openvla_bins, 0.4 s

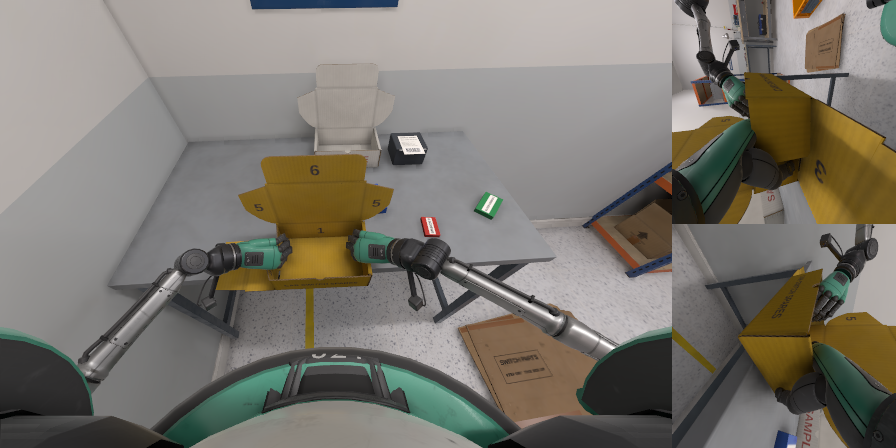R 78 65 626, -1 -10 100, -100 2 -1, 9, tips 12 37 124, 21 61 125, 4 62 124, -13 61 122, -27 61 109. L -154 70 619, 16 -20 97, -98 -17 12, 2, tips 17 -39 123, 21 -57 127, 3 -53 126, -13 -51 122, -27 -52 108. Base. Head 0 52. Camera 1417, 0 -60 -80

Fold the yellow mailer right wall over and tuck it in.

128 128 128 128 128 128 79 129 117 128 128 134 128 128 134 128 128 134 128 128 136 128 128 128 128 128 128 128 98 126 143 129 128 119 127 129 115 127 128 113 127 128 115 129 128 128 128 128 128
